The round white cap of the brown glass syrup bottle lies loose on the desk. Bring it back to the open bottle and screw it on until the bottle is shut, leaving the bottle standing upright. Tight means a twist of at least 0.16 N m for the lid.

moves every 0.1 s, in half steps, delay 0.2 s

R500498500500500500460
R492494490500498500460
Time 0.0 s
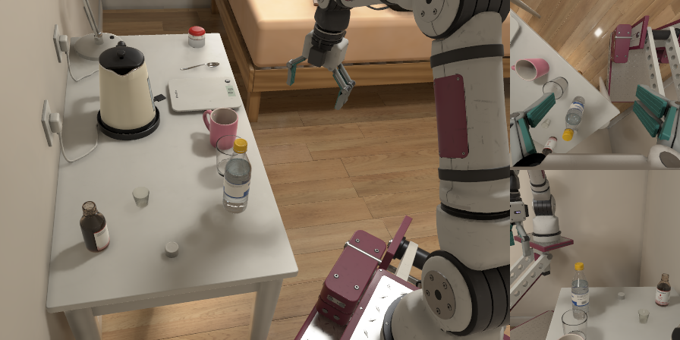C545 R546658474500600499585500447120e571562397

R477488476502494500460
R454484459502490500460
R434482444500486500479
R424486436500486500500
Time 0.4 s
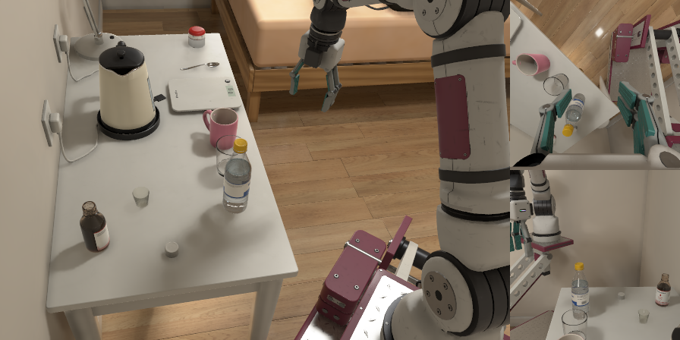C545 R541656469500600500587501450062e570559394

R423490434500486500500
R423500434498486500500
R421508431500486500500
R425518434500486500500
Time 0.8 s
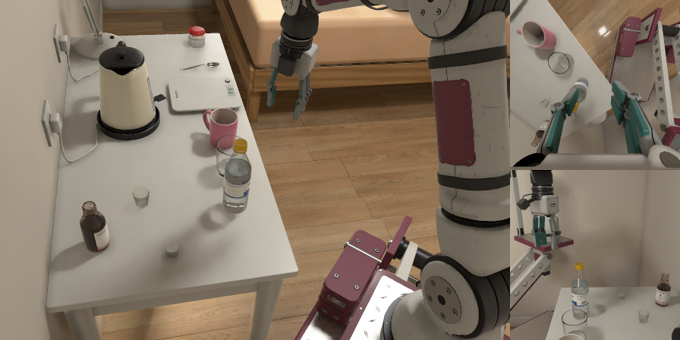C545 R521655453500600500592500461056e564556386

R426524436500486500500
R428534439500486500500
R433542442500488502500
R433552442498488502500
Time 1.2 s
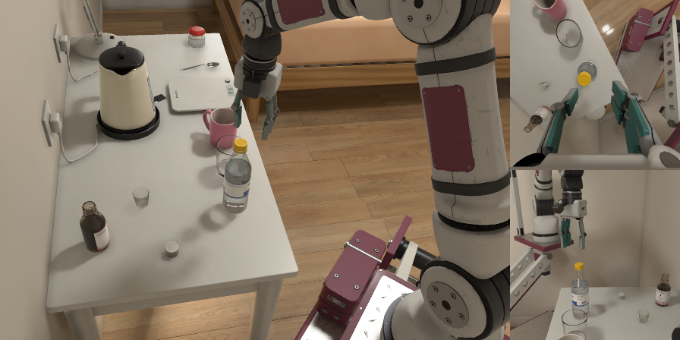C545 R507661440501600501595500470056e557556382

R436556445500486500500
R440560448500486500500
R443564451500486502500
R447570453500486502500
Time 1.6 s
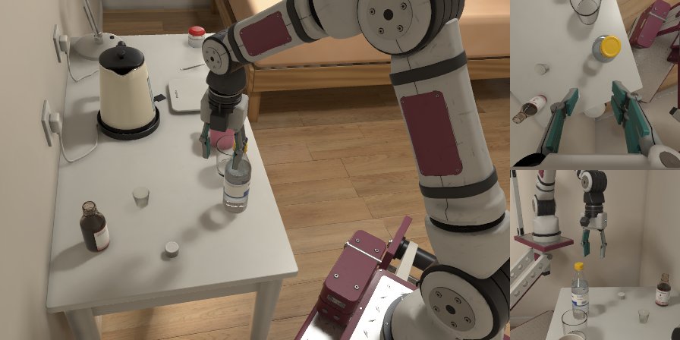C545 R492674428501600500598499480056e547561383

R450574456500486500500
R450578456500486500500
R452578459500486502500
R457570462500486502500
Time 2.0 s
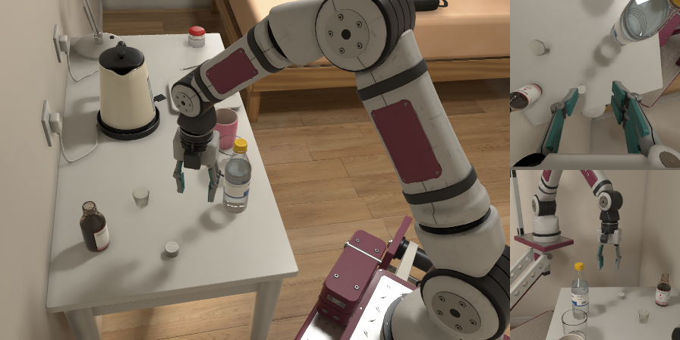C545 R480691418501600500600499491056e535570385

R462562467502486502500
R473546475502488502500
R482532482500490500500
R490516490500494500500
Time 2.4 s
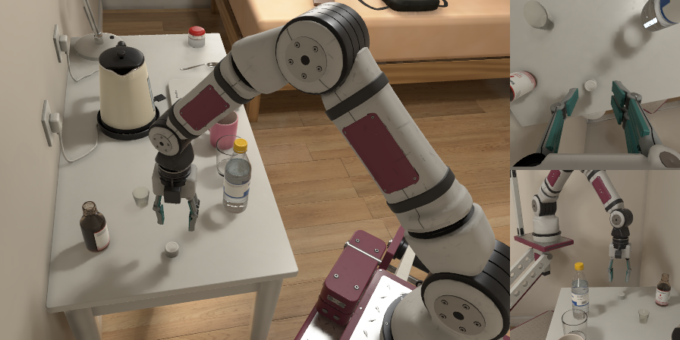C545 R472706410500600500600500501056e526579385

R495506495
R500500500
hold
hold
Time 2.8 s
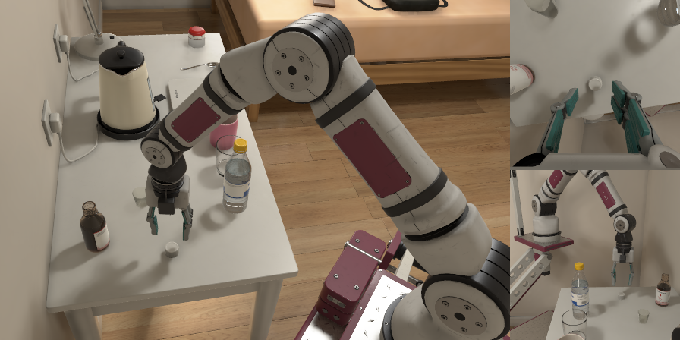C545 R470708409500600500600500504056e524581385

hold
hold
hold
R504494499
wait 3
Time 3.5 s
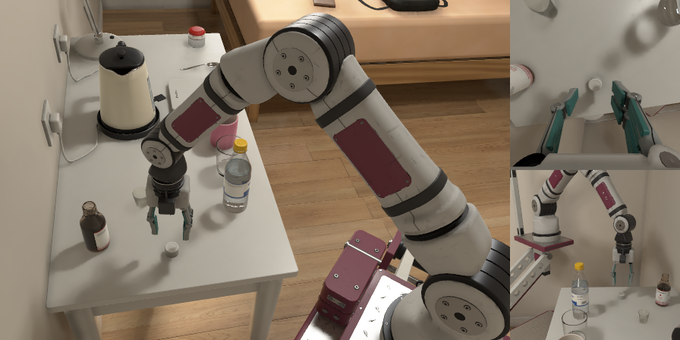C545 R471708409500600500600500504056e524581385

R502512498
R503530497
R503538495
R503540497
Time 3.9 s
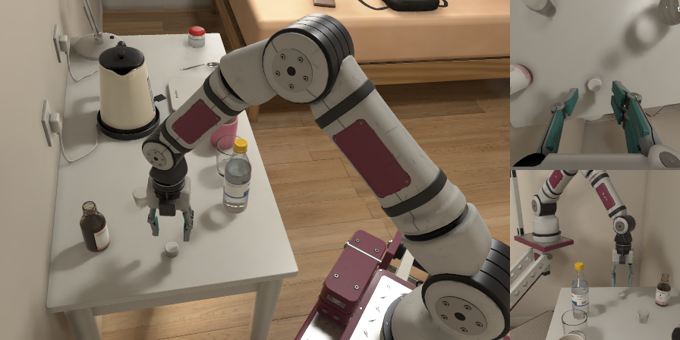C545 R471712409500600500600500504056e523583386

R502542498
R500540498
R500528498
R502516498
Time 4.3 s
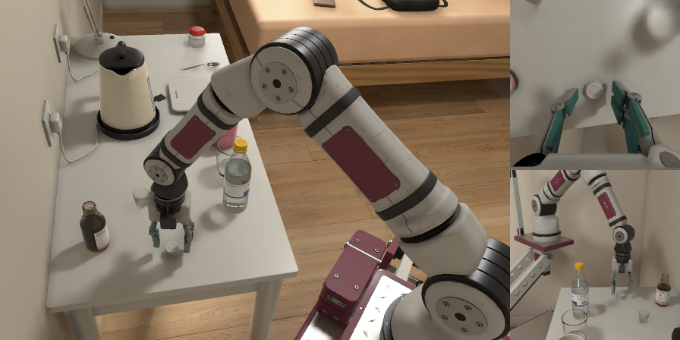C545 R471722408500600500600500504056e519589387

hold
R502500500500498502500
hold
R502496500500500500460
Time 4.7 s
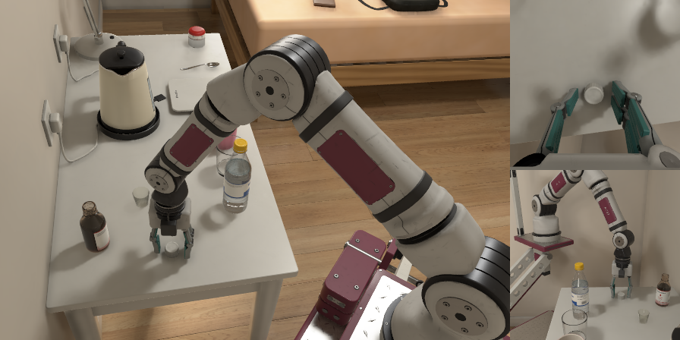C545 R471724408500600500600500505056e518591388

R500496498500500500460
R500496500500500500460
R502496500500500500468
hold
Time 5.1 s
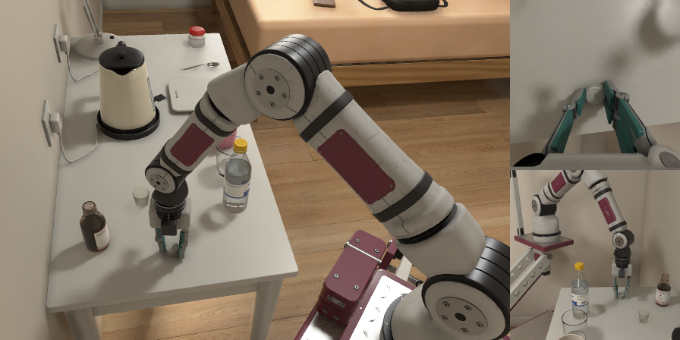C545 R471724408500600500600500505030e518591388

hold
R498484500500498500500
R492462500500492500500
R479438502500488500500
R463418502500484500500
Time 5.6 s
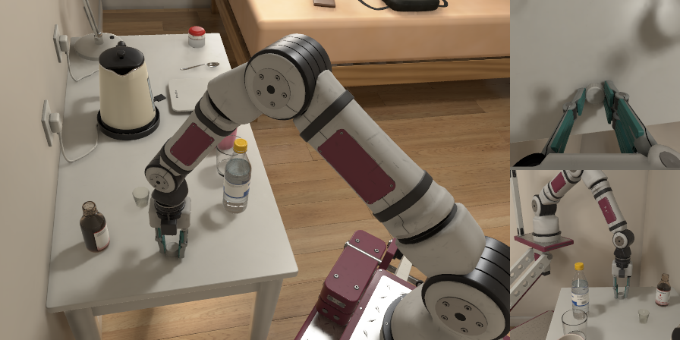C545 R470722408500600500600500506030e519589387

R448408503500484500500
R438406505500482500500
R434410504500482500500
R432416503500482500500
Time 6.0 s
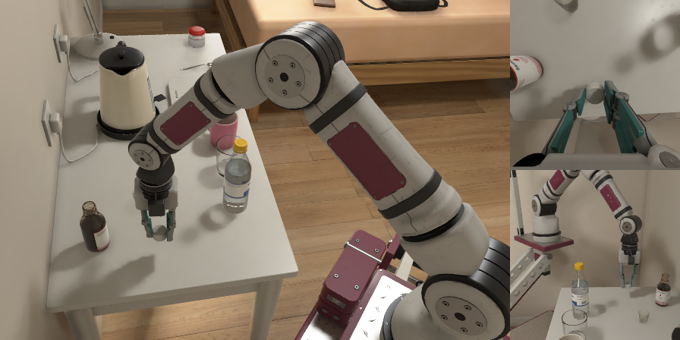C545 R459702409500600500598500520030e522583385

R425420506500482500500
R417428504500482500500
R417448504500484502500
R423474503500486502500
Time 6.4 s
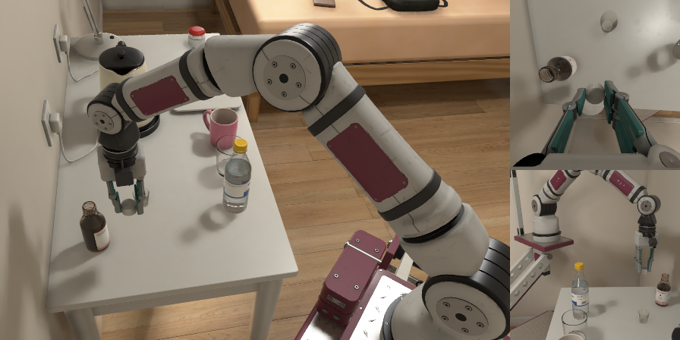C545 R444687410500600500595500531030e518587383

R440502503500486500500
R465522502502488500500
R485526501
R498518502500498502500
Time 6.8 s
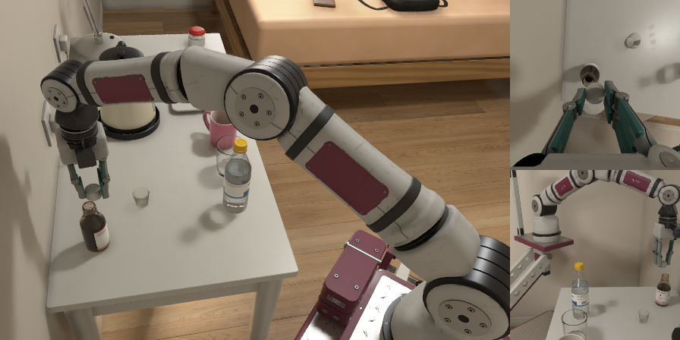C545 R429684411500600500590500543030e509601382

R500510500
R502506500
hold
hold
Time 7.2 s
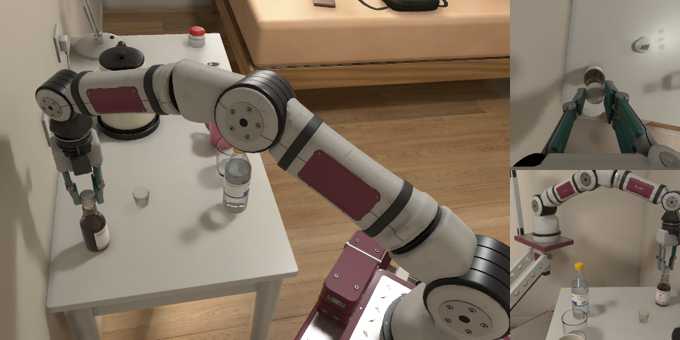C545 R428687411500600499590501543030e508603383

hold
hold
R500500500
R500504500
R500506498
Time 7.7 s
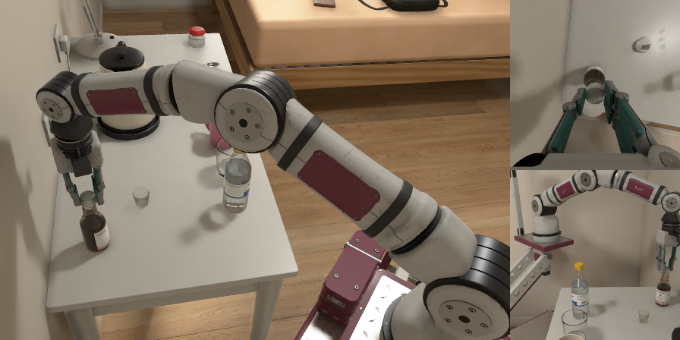C545 R428688411500600499590501543030e508603383

R500506500
R500506500
R502506500
R502504498
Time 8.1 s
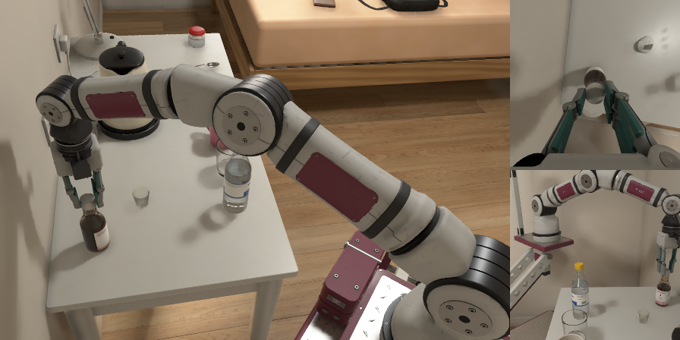C545 R427690411500600499590500543030e508605383

R502506500
R502506500
R502506500
R502506498
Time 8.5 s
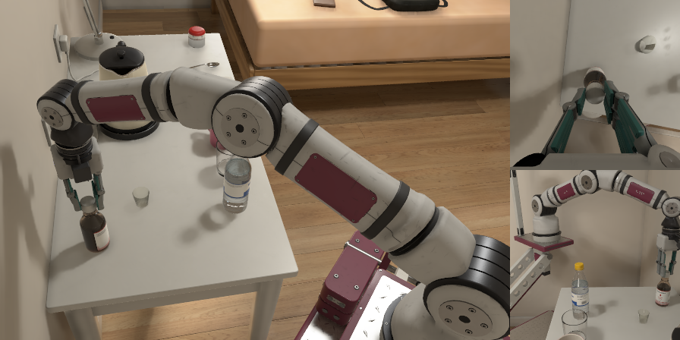C545 R427693411500600500590500543030e507606383

R502508498
R502508500
R502496500
hold
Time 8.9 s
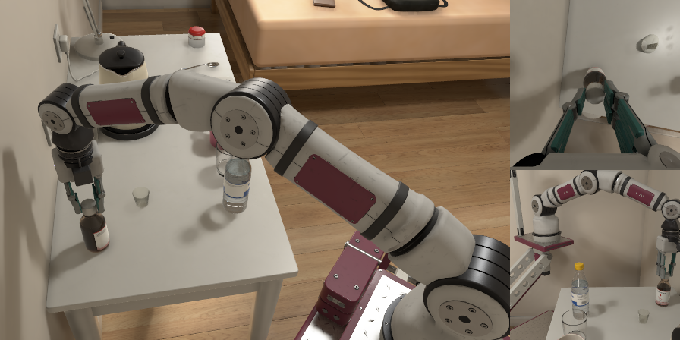C545 R427694411500600499590501543030e507607383

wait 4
R502496500502502500500
R502502500502520500500
R502508500500544500500
R502514500500564500500
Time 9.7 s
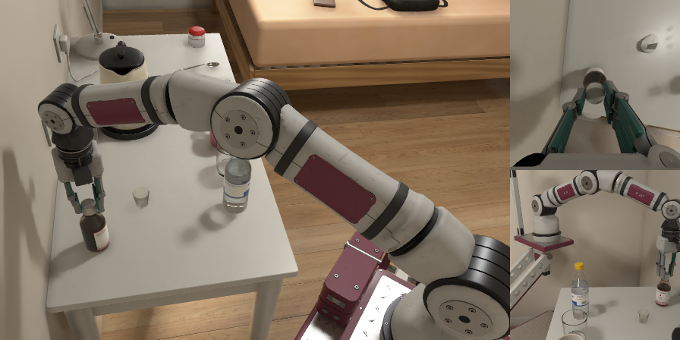C545 R427694411500600500591500541030e507606383

R502518498502578500500
R502524498500584500500
R502530498500586500500
R502536498502584500500
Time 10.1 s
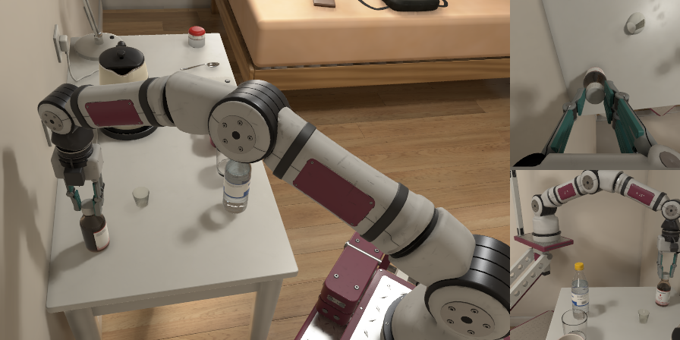C545 R427694411500600500600500491030e506607380

R502540498500586500500
R502542498500586500500
R502542498500586500500
R502542498500586500500
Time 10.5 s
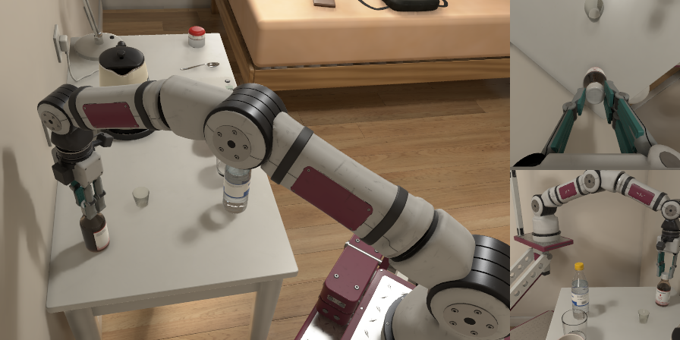C545 R427694411500600500569500428030e504607377

R502542498502586500500
R502544498500586500500
R502544498500586500500
R502542498502586500500
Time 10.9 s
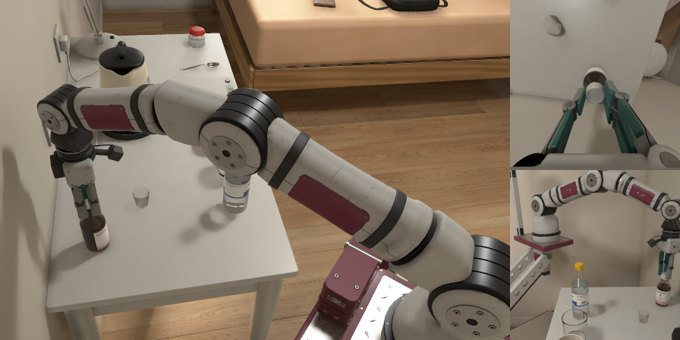C545 R427694411500600500520500402030e503607375

R502542498500586500500
R502544498500584500500
R503544497500584500500
R503544497500586500500
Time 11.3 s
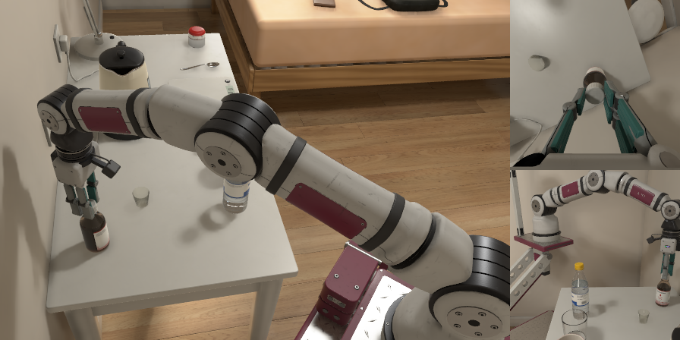C545 R427694411500600500456500410030e501608372

R503542497500586500500
R503542497500586500500
R503544497500584500500
R503544497500586500500
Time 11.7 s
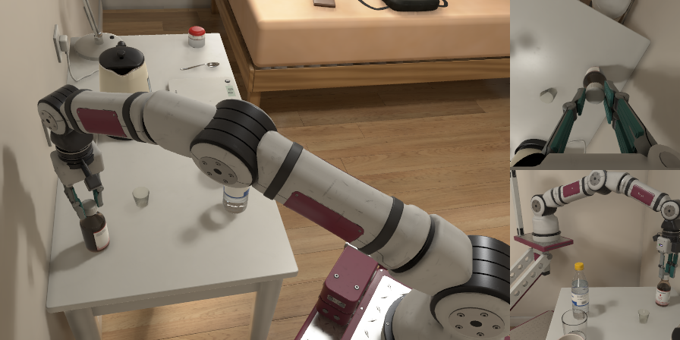C545 R427694411500600500411500454030e500608369

R503544497500586500500
R501544496500586500500
R501542496500586500500
R501544496500584502500
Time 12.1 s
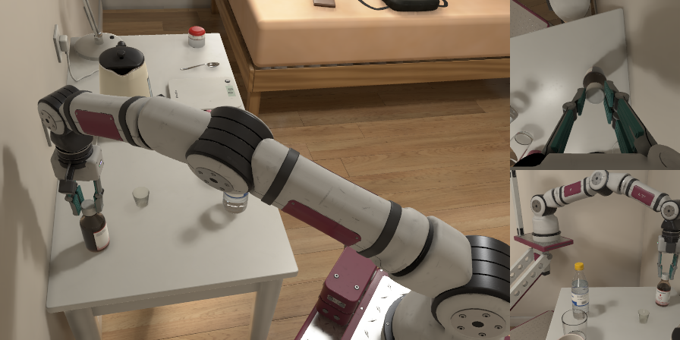C545 R428695411500600500401500516030e499610367

R501544496500576502500
R501542496500558500500
R501544496500546500500
R501544496500542502500
